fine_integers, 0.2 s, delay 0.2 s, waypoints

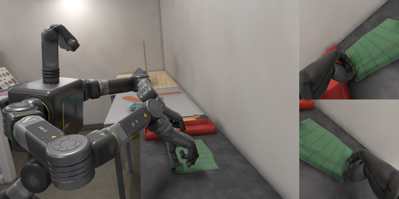R 551 -125 852, 0 0 -100, 99 16 0, 18, tips 15 31 124, 24 63 125, 6 63 125, -9 40 65, -21 39 59. L 513 115 852, -1 0 -100, -99 -15 1, 18, tips 15 -30 124, 24 -63 125, 7 -63 125, -10 -41 65, -21 -39 59. Base. Camera 571 -887 1269, -15 96 -24, 99 13 -9
55132,-12483,85225,-20374,-23872,-9,1773,1505,3059,12407,2402,6339,12503,624,6325,12536,-948,4036,6546,-2139,3949,5900,51328,11499,85188,23772,-20458,-73,1802,1511,-3006,12398,2390,-6295,12536,655,-6320,12487,-962,-4060,6548,-2143,-3926,5936,0,0,0

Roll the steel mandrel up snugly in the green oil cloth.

54140,-12614,89225,-20408,-23879,-23,1779,1495,3083,12406,2318,6397,12519,643,6500,12502,-950,4037,6549,-2127,3969,5853,51197,12491,88188,23769,-20502,-12,1861,1522,-2922,12414,2391,-6274,12534,646,-6368,12468,-963,-4061,6576,-2095,-3926,5801,19,-47,-3
